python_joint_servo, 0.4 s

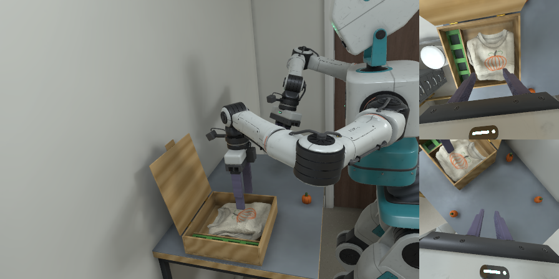R joints 110 17 -98 117 -91 68 58, 383 48 142, 25 24 -94, 69 -72 0, 30. L joints 97 69 -89 111 -85 96 46, 413 336 122, -1 0 -100, 5 -100 0, 81. Torso joints 308. Base. Camera 120 1075 609, 43 -83 -34, -90 -41 -14
right.servo_j([1.920, 0.291, -1.715, 2.035, -1.592, 1.185, 1.013])
right.gripper.move(0.030)
left.servo_j([1.685, 1.197, -1.547, 1.934, -1.482, 1.682, 0.795])
left.gripper.move(0.081)
torso.move(0.308)
base.move(0.000, 0.000, 0.000)

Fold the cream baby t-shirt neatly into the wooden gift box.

right.servo_j([1.907, 0.273, -1.706, 2.014, -1.590, 1.174, 0.968])
left.servo_j([1.683, 1.206, -1.545, 1.938, -1.485, 1.680, 0.867])
left.gripper.move(0.075)
